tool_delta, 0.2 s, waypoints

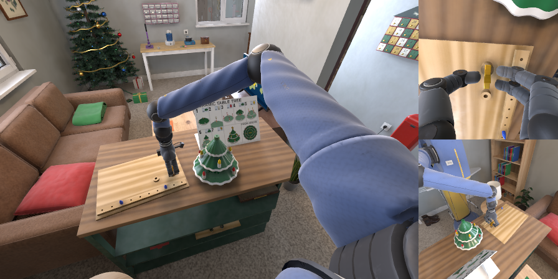R -202 728 609, 0 100 -1, 40 -1 -91, 28, tips 0 -26 159, 15 24 160, -15 24 160. Camera 786, 0 65 76, 100 0 0

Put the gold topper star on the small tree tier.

R501499506501500501499t500500500i500500500m500500500
